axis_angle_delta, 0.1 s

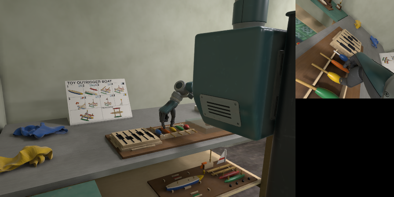R 595 -193 57, -2 -3 -100, 9 100 -3, 20, tips 11 21 126, 16 70 126, 6 43 74, -10 40 66, -22 39 59. Base. Camera -252 473 422, 83 -52 -20, -53 -85 1

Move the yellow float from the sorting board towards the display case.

position: -0.3 0.0 -0.2; rotation: 0.99 -0.12 0.10 0.9; gripper: 1.8; thumb: 0.2 0.2 -0.1; index: 0.0 -0.1 0.0; middle: 0.0 0.0 0.0; ring: 0.0 0.0 0.0; little: 0.0 0.0 0.0
